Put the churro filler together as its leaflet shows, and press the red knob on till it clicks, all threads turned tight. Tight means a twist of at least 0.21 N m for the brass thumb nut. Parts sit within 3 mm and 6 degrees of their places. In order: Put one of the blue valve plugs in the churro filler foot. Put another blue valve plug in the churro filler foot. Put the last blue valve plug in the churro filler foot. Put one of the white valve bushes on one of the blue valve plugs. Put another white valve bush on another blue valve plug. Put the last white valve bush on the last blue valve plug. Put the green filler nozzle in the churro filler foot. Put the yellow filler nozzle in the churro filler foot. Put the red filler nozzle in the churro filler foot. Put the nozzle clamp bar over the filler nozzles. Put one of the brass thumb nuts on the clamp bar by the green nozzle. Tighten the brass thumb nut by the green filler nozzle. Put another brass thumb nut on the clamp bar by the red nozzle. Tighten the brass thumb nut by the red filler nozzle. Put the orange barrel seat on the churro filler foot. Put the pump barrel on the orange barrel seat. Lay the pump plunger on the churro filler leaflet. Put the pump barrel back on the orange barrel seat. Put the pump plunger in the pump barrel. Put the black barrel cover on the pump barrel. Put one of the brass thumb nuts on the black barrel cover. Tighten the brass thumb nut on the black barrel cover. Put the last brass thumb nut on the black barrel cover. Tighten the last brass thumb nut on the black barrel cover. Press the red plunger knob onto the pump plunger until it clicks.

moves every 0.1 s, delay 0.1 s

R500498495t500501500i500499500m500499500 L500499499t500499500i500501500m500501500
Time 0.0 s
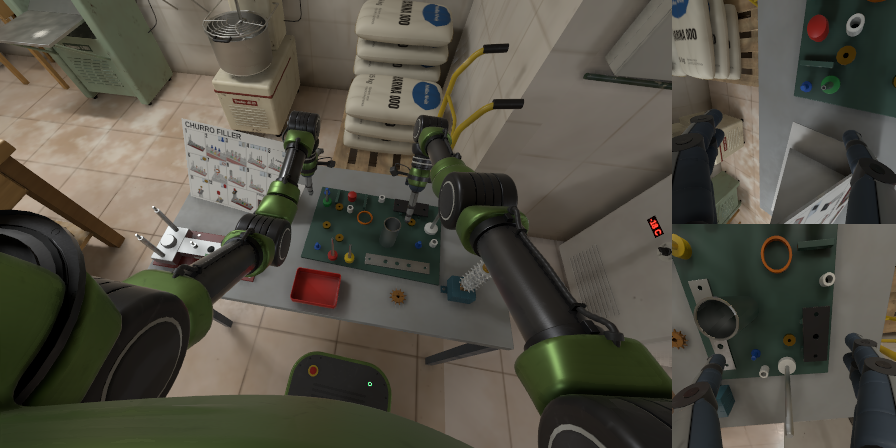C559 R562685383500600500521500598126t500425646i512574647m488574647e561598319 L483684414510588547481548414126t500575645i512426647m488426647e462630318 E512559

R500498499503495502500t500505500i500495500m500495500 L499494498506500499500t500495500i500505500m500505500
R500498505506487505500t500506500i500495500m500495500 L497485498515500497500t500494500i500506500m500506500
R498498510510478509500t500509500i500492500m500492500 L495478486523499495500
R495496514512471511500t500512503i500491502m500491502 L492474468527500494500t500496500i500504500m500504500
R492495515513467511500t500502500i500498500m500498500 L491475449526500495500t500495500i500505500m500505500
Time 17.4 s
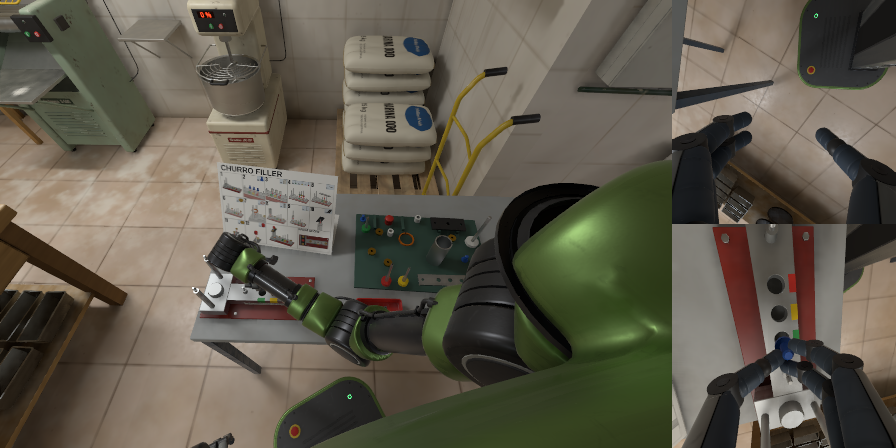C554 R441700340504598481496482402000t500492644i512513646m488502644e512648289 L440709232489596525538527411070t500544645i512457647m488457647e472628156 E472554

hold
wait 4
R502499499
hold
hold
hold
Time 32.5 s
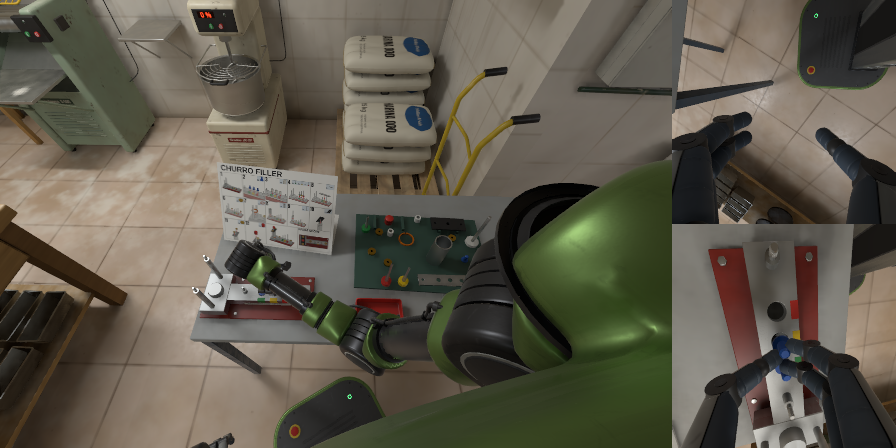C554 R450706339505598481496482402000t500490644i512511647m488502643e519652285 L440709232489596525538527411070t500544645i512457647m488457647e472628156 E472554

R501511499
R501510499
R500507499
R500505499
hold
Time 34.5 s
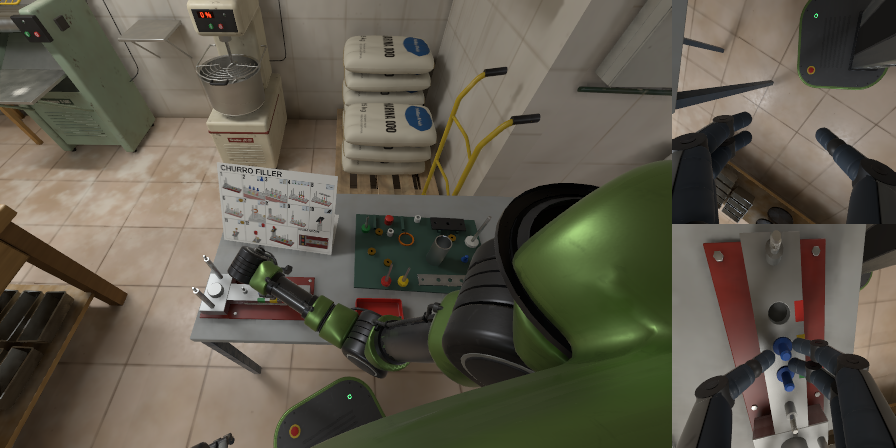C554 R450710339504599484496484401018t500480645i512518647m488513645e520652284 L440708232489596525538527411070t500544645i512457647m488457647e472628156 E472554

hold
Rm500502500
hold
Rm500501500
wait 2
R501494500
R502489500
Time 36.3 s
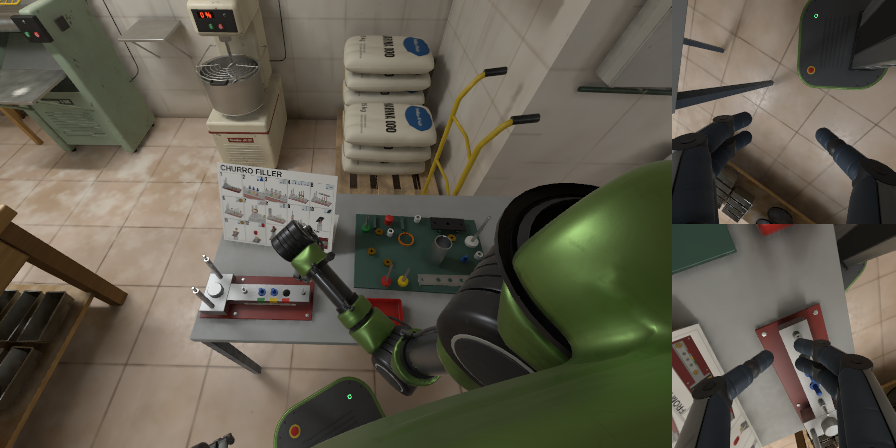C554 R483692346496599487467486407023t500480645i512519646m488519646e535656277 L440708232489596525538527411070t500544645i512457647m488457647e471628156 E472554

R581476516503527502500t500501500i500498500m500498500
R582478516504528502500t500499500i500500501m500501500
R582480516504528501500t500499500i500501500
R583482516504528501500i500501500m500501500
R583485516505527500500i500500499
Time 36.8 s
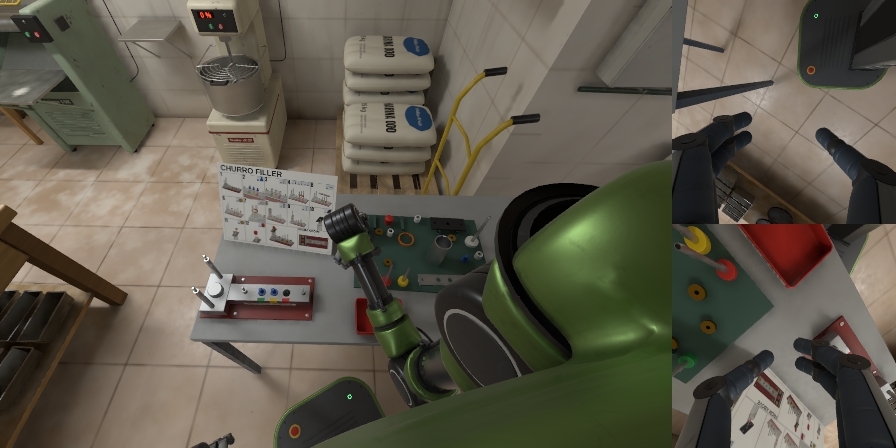C554 R514683352489599494436488424022t500480645i512519647m488519646e543656270 L440708232489596525538527411070t500544645i512457647m488457647e471628156 E472554

R583487516505525500500m500499500
R583490516506523499500
R584492517506520498500
R584495517506517497500
R584498517506514496500
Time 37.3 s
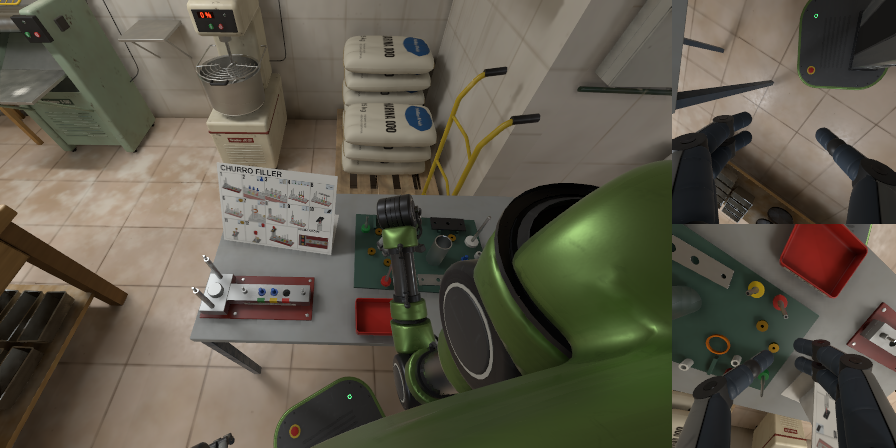C554 R546678358488599504415492448022t500480645i512519646m488519646e544656268 L440708232489596525538527411070t500544645i512457647m488457647e471628156 E472554

R584501517505510496500
R584503516505506495500
R584506516504502494500
R584508517504500493500
R583513517503497493500
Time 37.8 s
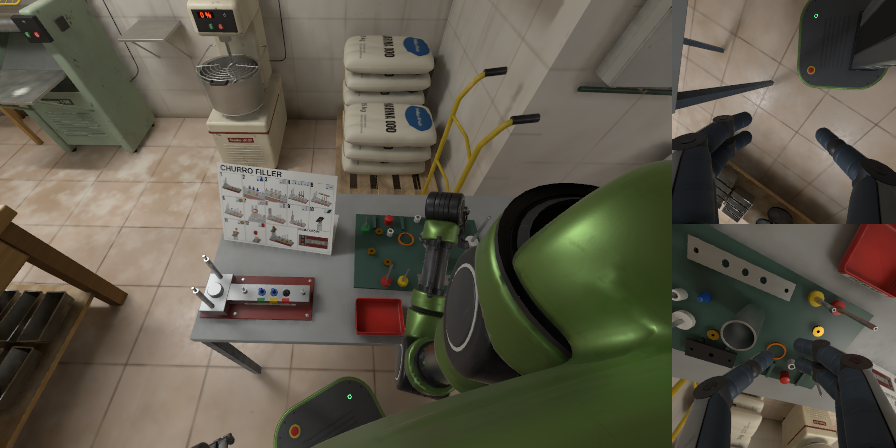C554 R579679365493599512410499457022t500480645i512519646m488519646e545656273 L440708232489596525538527411070t500544645i512457647m488457647e471628156 E472554

R582518517502494492500
R578527515501492493500
R571536514499491494500
R558545512497491497500
R544550510493491500500
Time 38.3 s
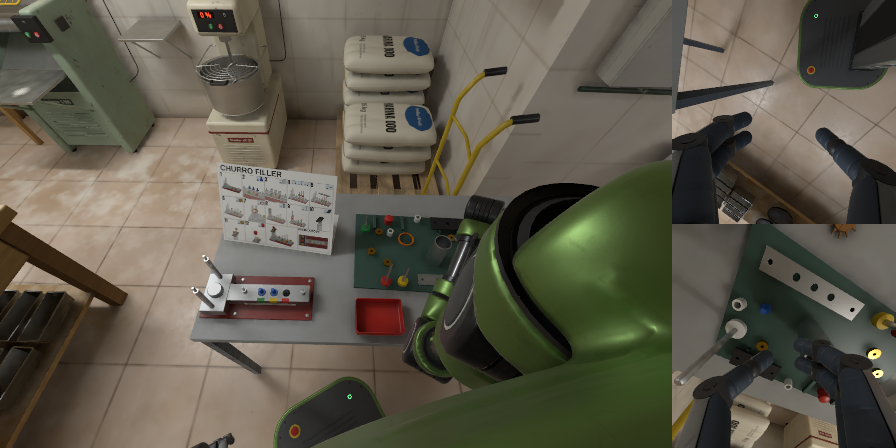C554 R609688370500599512414506449022t500480645i512519646m488519646e550655282 L440708232489596525538527411070t500544645i512457647m488457647e471628156 E472554

R529549507488492505500
R518545505485493508500
R510536503486496509500
R504527502489497507500
R501516500
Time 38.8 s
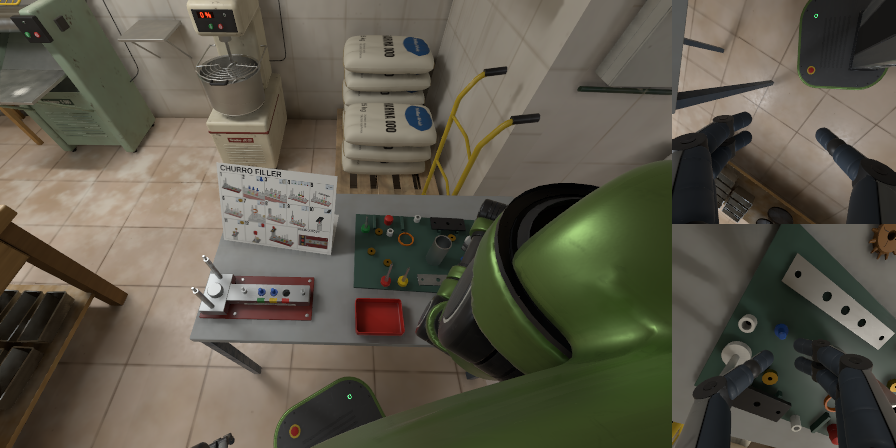C554 R619706372491600496419490442022t500480645i512519646m488519646e559652292 L440708232489596525538527411070t500544645i512457647m488457647e471628156 E472554

hold
hold
hold
hold
hold
hold
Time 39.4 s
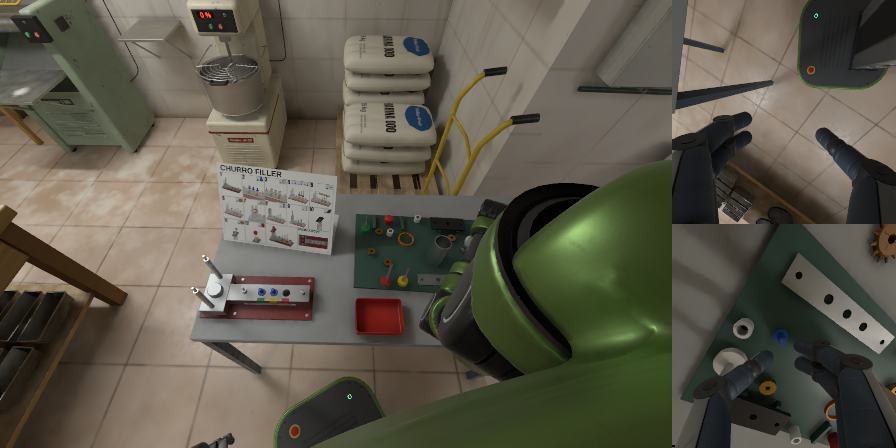C554 R619709372489599492420486441022t500480645i512519646m488519646e562651295 L440708232489596525538527411070t500544645i512457647m488457647e471628156 E472554

R499499500
hold
R498499500
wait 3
R499508500
R499516500
R499522500
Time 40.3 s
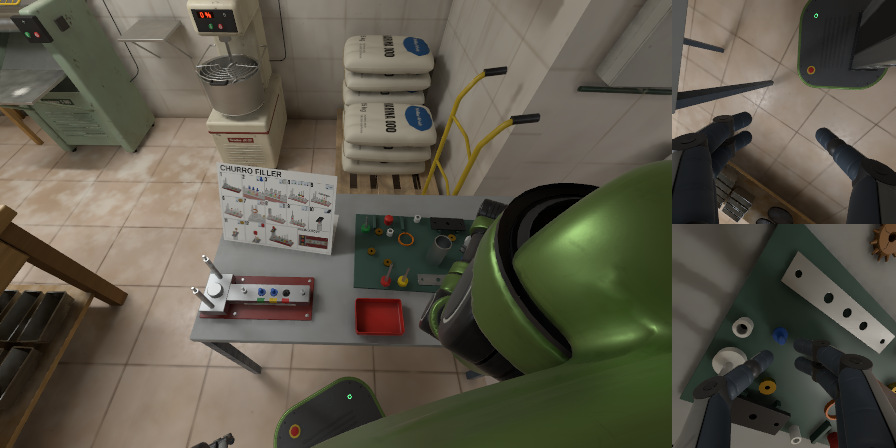C554 R618709372489599492420486441022t500480645i512519646m488519646e562651296 L440708232489596525538527411070t500544645i512457647m488457647e471628156 E472554

R500522500
R500518500500500500500
R500512499
hold
R499502499
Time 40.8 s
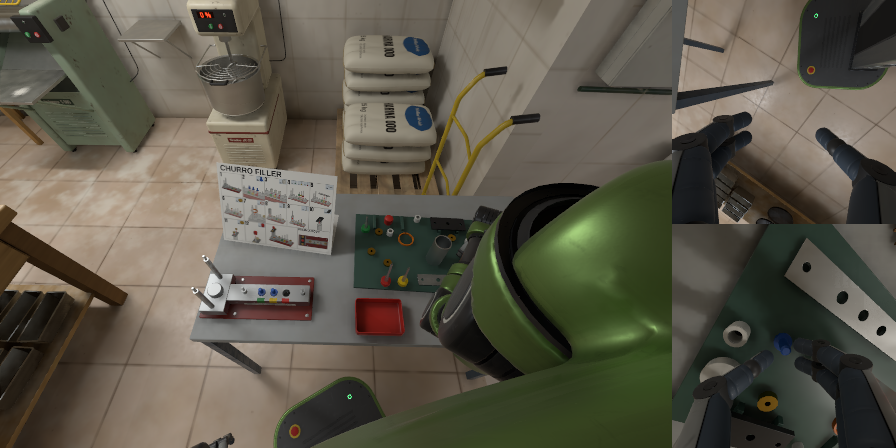C554 R618717373489599492420486441022t500480645i512519646m488519646e562650296 L440708232489596525538527411070t500544645i512457647m488457647e471628156 E472554

hold
Rt500503500i500497500m500496500
Rt500504500
Ri500497500m500495500
Rt500504500i500497500m500495500
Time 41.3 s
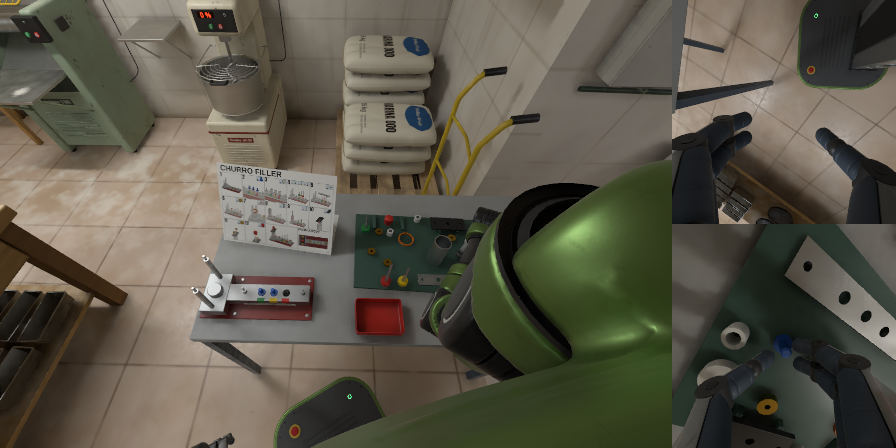C554 R618718373489599492420486441017t500482645i512517646m488516646e562650296 L440708232489596525538527411070t500544645i512457647m488457647e471628156 E472554

Rt500504500i500497500m500495500
Ri500497500m500495500
Rt500504500i500496500m500495500
Rt500504501i500497501m500495500
Ri500496501m500495500
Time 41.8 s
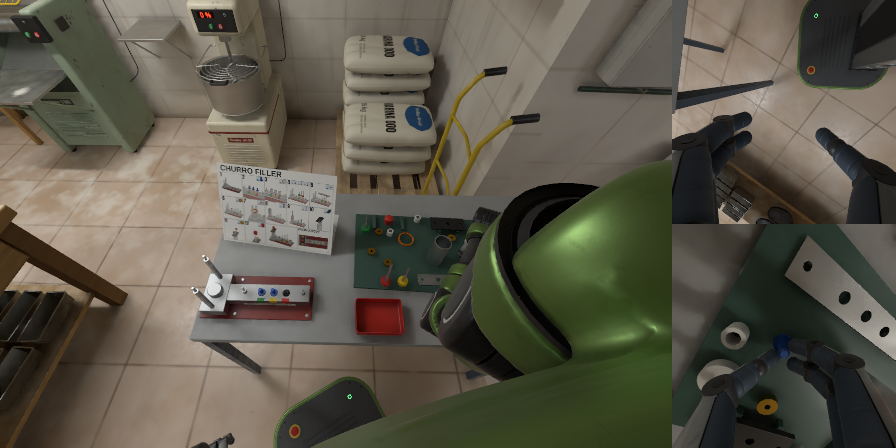C554 R618718373489599492420486441007t500487645i512513646m488509647e562650296 L440708232489596525538527411070t500544645i512457647m488457647e471628156 E472554

Rt500501499i500499499m500499499
Rt500504497i500495497m500497498
Rt500508495i500492496m500495497
Rt500508496
Ri500491497m500496498
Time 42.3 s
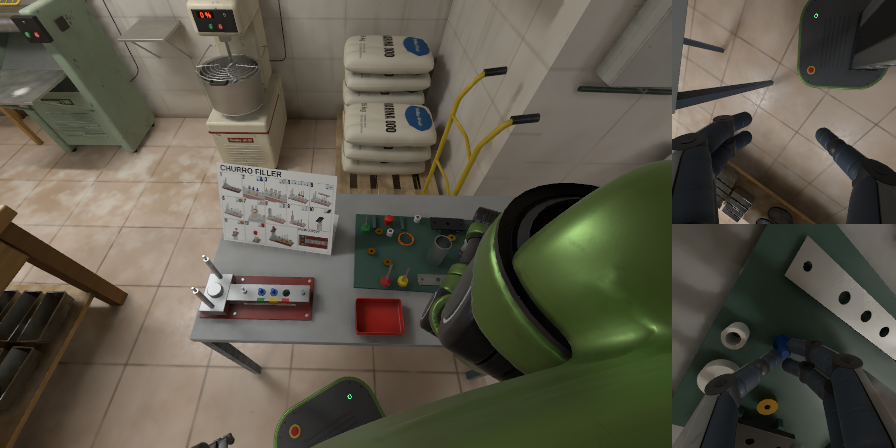C554 R618718373489599492420486441001t500490645i512512646m488504645e562650296 L440708232489596525538527411070t500544645i512457647m488457647e471628156 E472554

hold
hold
hold
R500494500
R500488499501500499500
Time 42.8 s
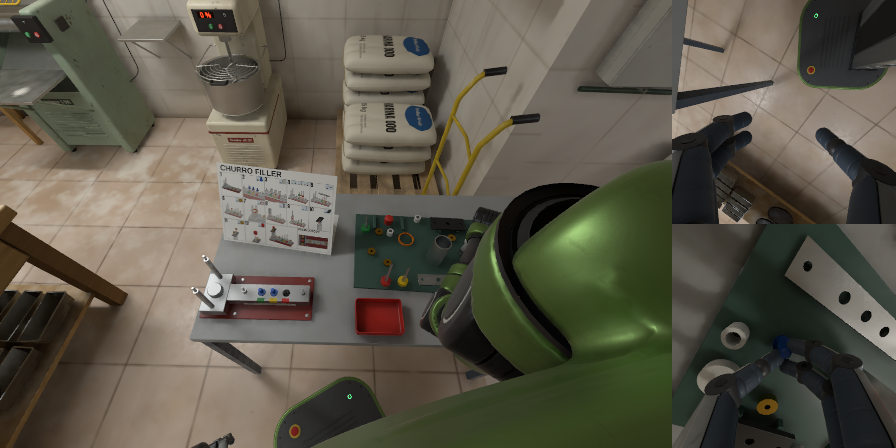C554 R618718373489599492420486441000t500491644i512512646m488501644e562650296 L440708232489596525538527411070t500544645i512457647m488457647e471628156 E472554

R499478499505501497500
R497467498509501494500
R492453496512502492500
R487440495512503492500
R476433493508503495500
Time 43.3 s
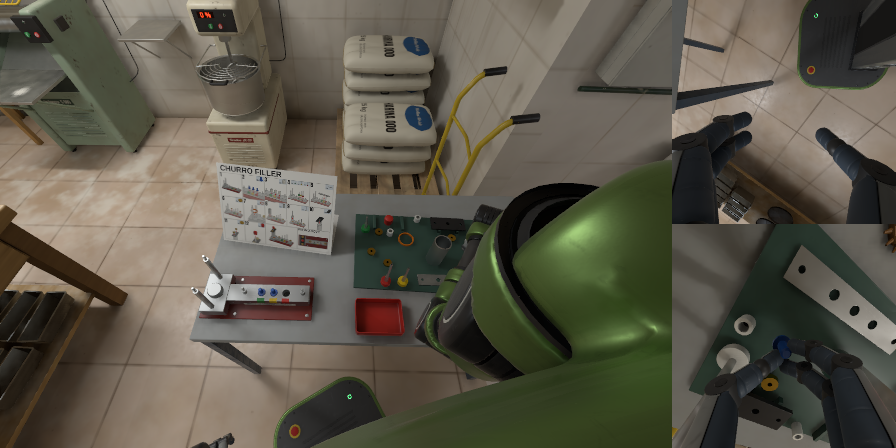C554 R618707372495600501419496442000t500491644i512512646m488501644e559652291 L440708232489596525538527411070t500544645i512457647m488457647e471628156 E472554

R464432491505504499500
R450440488501503502500
R438451485500503503500
R429465483498502504500
R423476481498502504500
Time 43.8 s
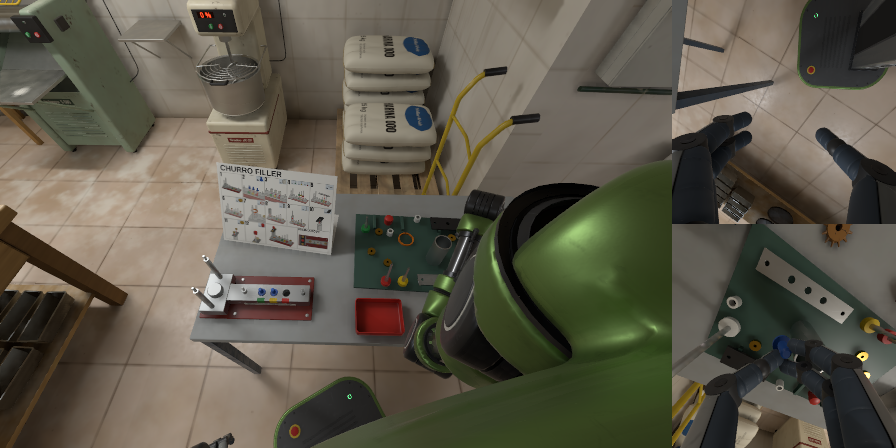C554 R601684369497600507416501445000t500491644i512512646m488501644e551655284 L440708232489596525538527411070t500544645i512457647m488457647e471628156 E472554

R419485480497500505500t500506499i500490496
R418490480496498505500
R417494480496496505500
R417496481495494504500
R417499481495492504500t500507497i500489496m500497500
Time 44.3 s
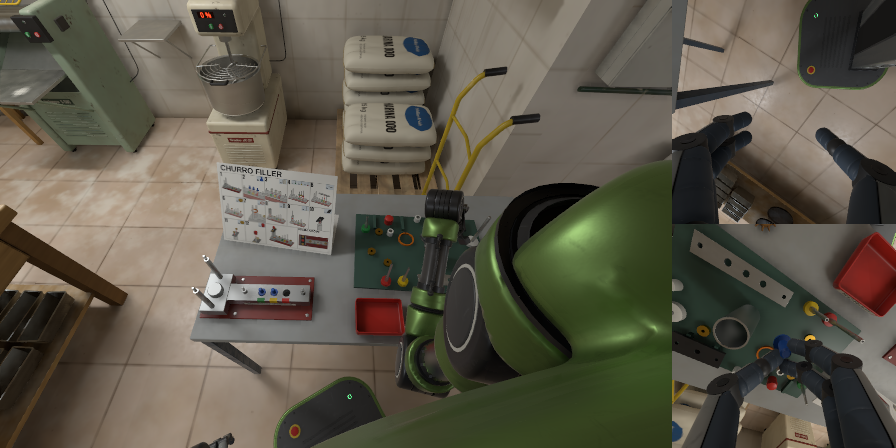C554 R574678363492600504417496445000t500491645i512512646m488501644e545656274 L440708232489596525538527411070t500544645i512457647m488457647e471628156 E472554

R417501481495490503500
R417503481495487502500
R417505481495484502500
R417507482495482501500
R417509482494480501500
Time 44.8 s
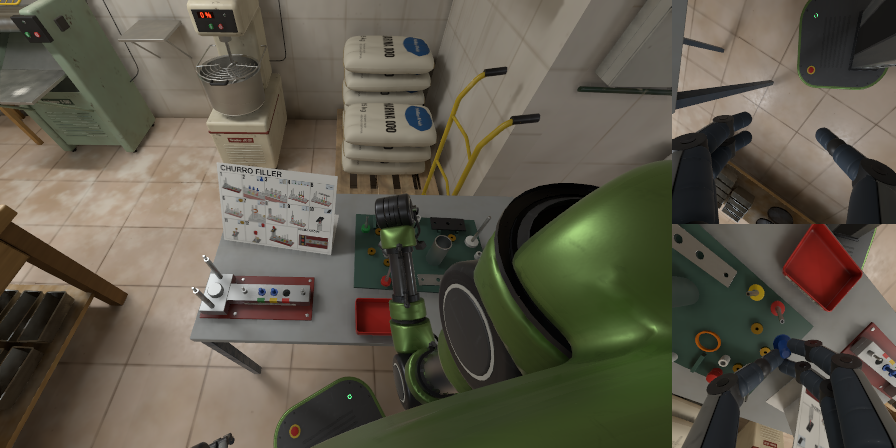C554 R538678355490599496427490432000t500491645i512512646m488500644e544656268 L440708232489596525538527411070t500544645i512457647m488457647e471628156 E472554

R417511482495478501500
R417513482495477500500
R417516481496476500500
R417517481496475500500
R417519482496475500500
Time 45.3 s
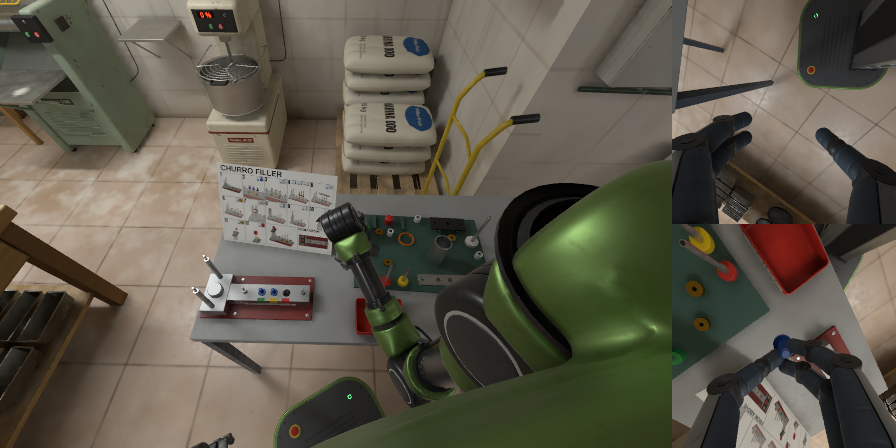C554 R510682349492599488447486417000t500491645i512512646m488500644e542656271 L440708232489596525538527411070t500544645i512457647m488457647e471628156 E472554

R418521482497475499500t500508497i500488495
R420523483498476499500
R423526483498478500500
R430529484498480500500
R439531485499483501500
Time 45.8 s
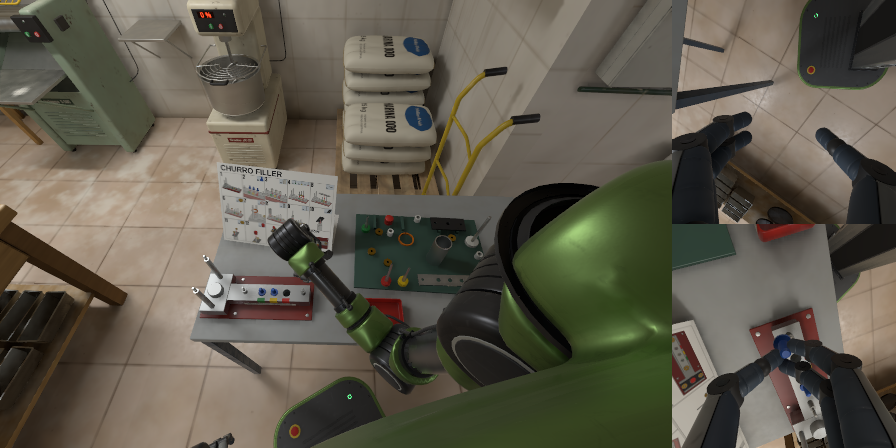C554 R476691342500598483478483404000t500491645i512512646m488500645e535656278 L440708232489596525538527411070t500544645i512457647m488457647e471628156 E472554

R453533489500486501500
R466533492500489501500
R480530495500492501500
R489524497
R496516498
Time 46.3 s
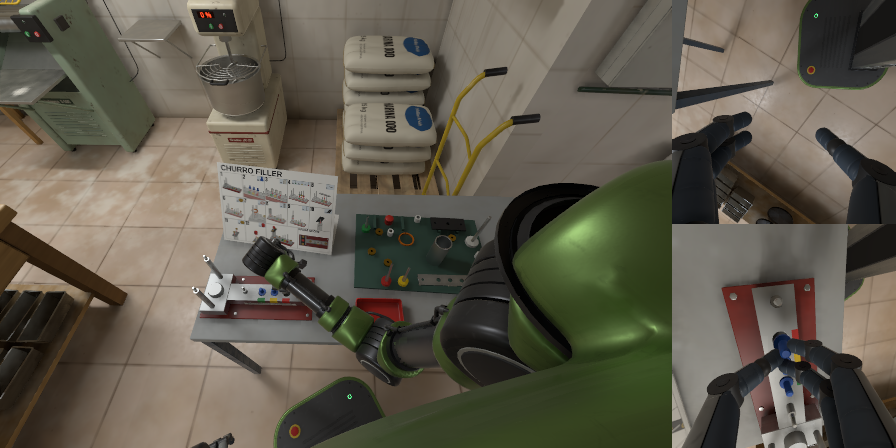C554 R460703339503598482495482402000t500491645i512512646m488500645e527654281 L440709232489596525538527411070t500544645i512457647m488457647e472628156 E472554

hold
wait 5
R501499500
hold
hold
R501504499503500501500
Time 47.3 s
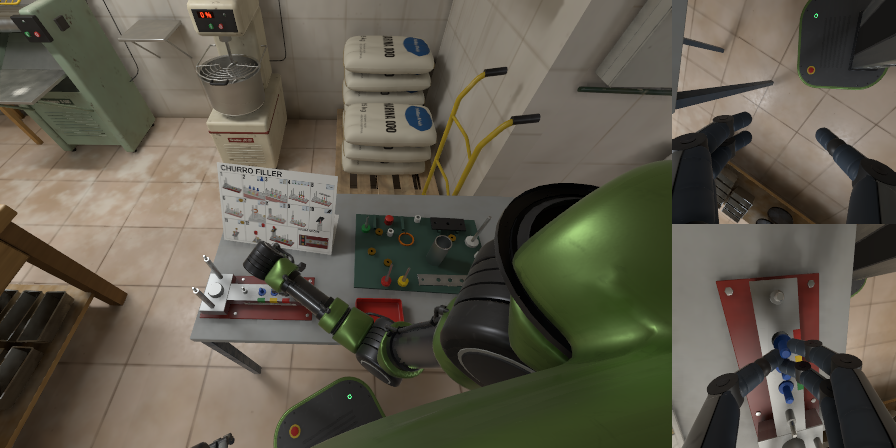C554 R459706339502598482496482402000t500491645i512512646m488500645e527654281 L440708232489596525538527411070t500544645i512457647m488457647e471628156 E472554

R501509499505500503500
R501511499
R501509499503500502500
R501507499
R501506500
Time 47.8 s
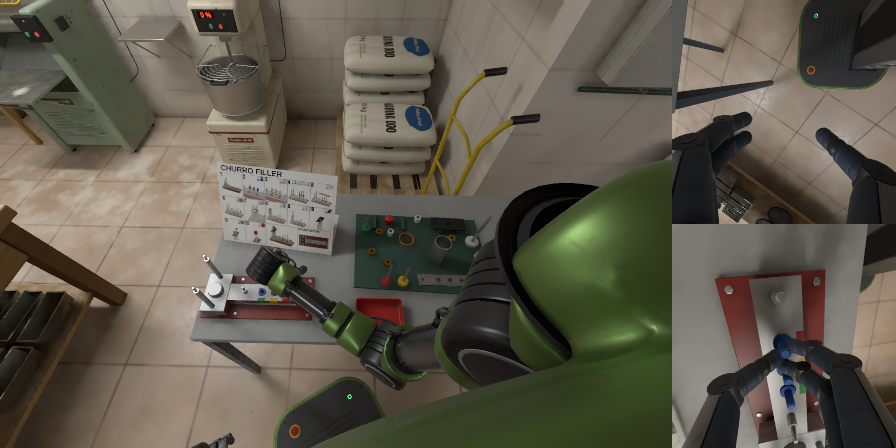C554 R460709339500599486496486401000t500491645i512512646m488500645e529655279 L440708232489596525538527411070t500544645i512457647m488457647e471628156 E472554

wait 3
R501501500
R501500500t500505498i500491497
Rt500502499i500497499m500499500
Rt500499500i500501500m500501500
Rt500498500i500502500m500502500
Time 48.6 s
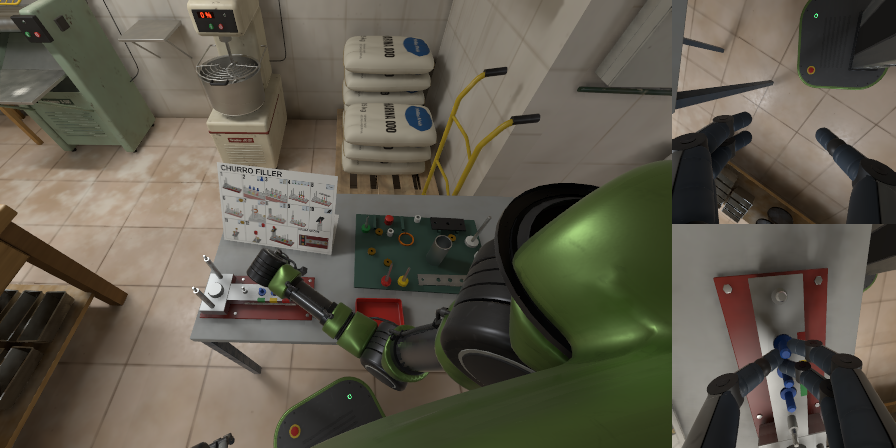C554 R459710339500599487496487401000t500490645i512513647m488501645e530655279 L440709232489596525538527411070t500544645i512457647m488457647e471628156 E472554

Rt500497500i500503500m500504500
Rt500496500i500504500m500505500
Rt500490500i500509500m500515501
Ri500506500m500515502
Ri500502500
Rm500506501
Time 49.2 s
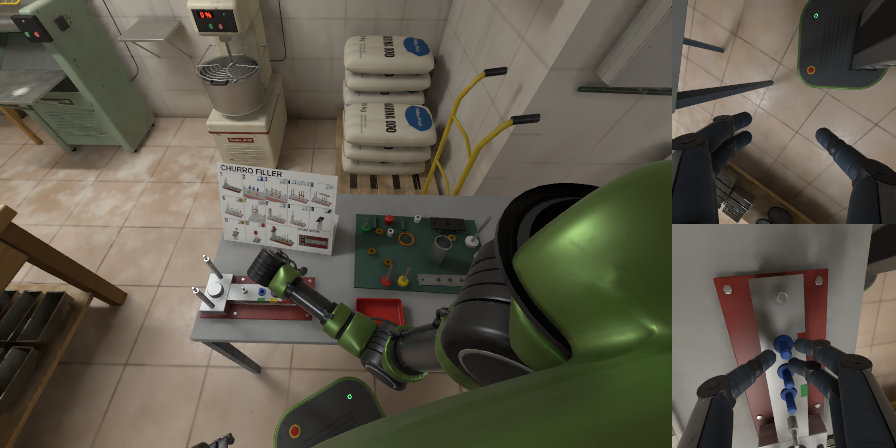C554 R460710339500599487496487401019t500481645i512521647m488513646e530655279 L440708232489596525538527411070t500544645i512457647m488457647e471628156 E472554

hold
Rm500502500
hold
hold
R501494499
R501488500
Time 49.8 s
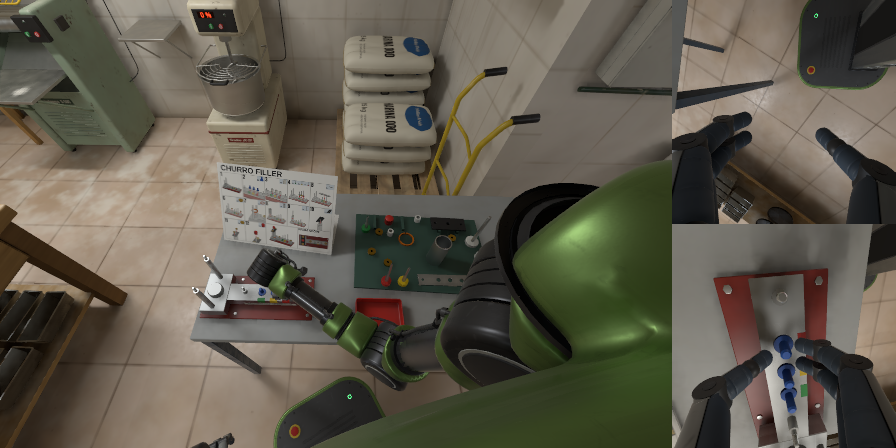C554 R460710339500599487496487401024t500479645i512520647m488520646e530655279 L440708232489596525538527411070t500544645i512457647m488457647e471628156 E472554

R503480502500501500500
R508474506500502499500
R521472518499505498500
R536474531498509498500i500501500m500501500
R549479543498513498500
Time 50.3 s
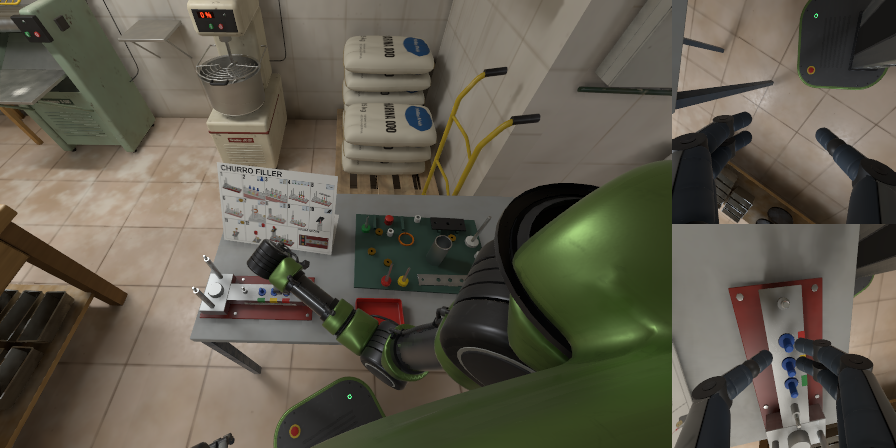C554 R463702342500599486493486401024t500479645i512520647m488520646e530655280 L440709232489596525538527411070t500544645i512457647m488457647e472628156 E472554

R558483549498516498500t500499500m500501500
R563486553498518497500
R565488553498519497500t500498500i500501500m500501500
R566490553498519497500m500501500
R567492552498518498500i500502500m500502500
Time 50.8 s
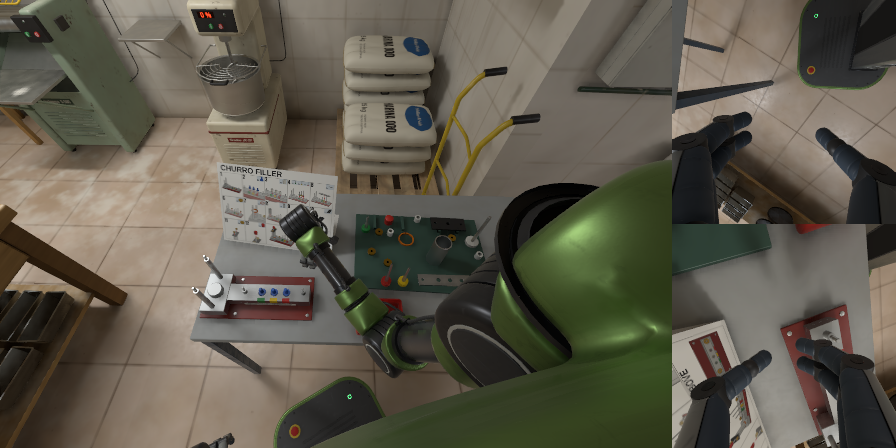C554 R485696361499599483471484406027t500477645i512521647m488521647e531654285 L440708232489596525538527411070t500544645i512457647m488457647e471628156 E472554

R569495551498517498500i500501500m500501500
R570497550499516499500t500499500i500501500m500501500
R571499548499515499500i500501500m500501500
R572501547500513499500
R573504545501510499500
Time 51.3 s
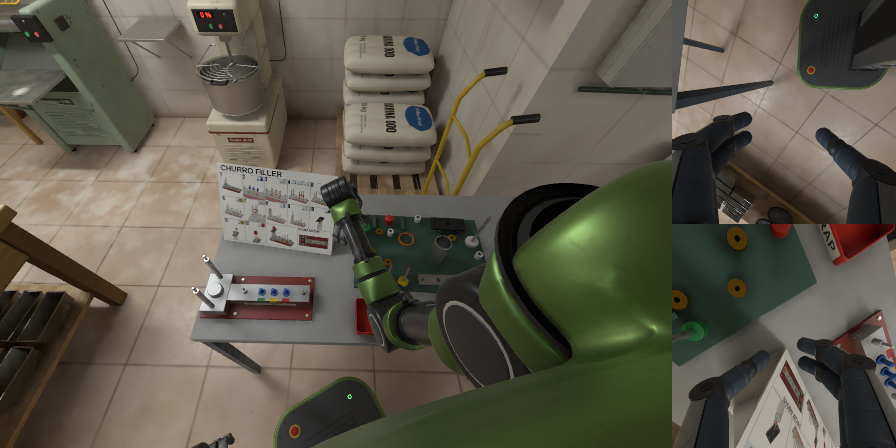C554 R512694380496598480451481415030t500476645i512523647m488523647e534652295 L440708232489596525538527411070t500544645i512457647m488457647e471628156 E472554

R573506543501507500500
R574508542502505500500
R574510540503503501500
R575513539503501501500
R575515537504499501500
